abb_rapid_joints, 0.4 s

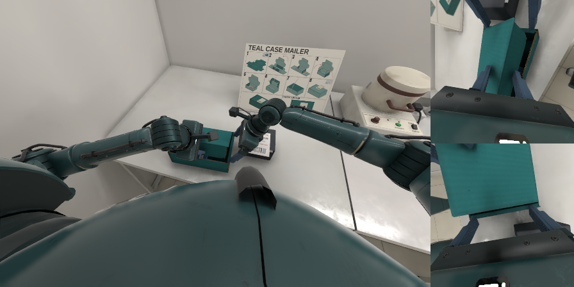R joints 64 25 -84 91 77 -63 -28, 452 4 846, 1 41 -91, 100 -1 1, 110. L joints 35 45 -60 129 28 -78 -25, 413 116 889, 52 -22 -82, -84 3 -54, 47. Torso joints 420. Base. Head 11 54. Camera 99 13 1339, 58 11 -81, 18 -98 0
T_ROB_R: MoveAbsJ [63.7,25.4,-83.9,90.8,77.0,-62.8,-27.6], vmax, fine, tool0;
T_ROB_R: g_MoveTo 109.6;
T_ROB_L: MoveAbsJ [34.5,44.9,-59.8,129.4,27.9,-77.8,-24.9], vmax, fine, tool0;
T_ROB_L: g_MoveTo 47.3;
Set_torso [420.3];
Set_base [0.0,0.0,0.0];
Set_head [10.5,54.0];

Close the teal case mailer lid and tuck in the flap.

T_ROB_R: MoveAbsJ [63.5,24.5,-84.2,89.2,77.7,-63.3,-28.6], vmax, fine, tool0;
T_ROB_R: g_MoveTo 110.0;
T_ROB_L: MoveAbsJ [28.5,46.5,-62.5,130.4,13.3,-71.2,-22.1], vmax, fine, tool0;
T_ROB_L: g_MoveTo 46.3;
